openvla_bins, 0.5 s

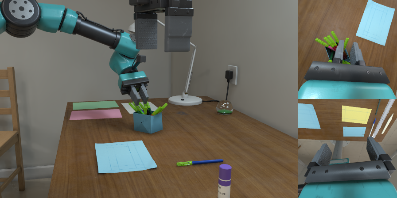R 19 -90 485, 0 98 21, 43 19 -88, 94. L -27 0 1025, 38 76 -53, -90 18 -40, 21. Camera 327, 0 -98 -21

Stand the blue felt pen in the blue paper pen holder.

135 158 179 135 148 110 143 111 84 140 128 128 128 56
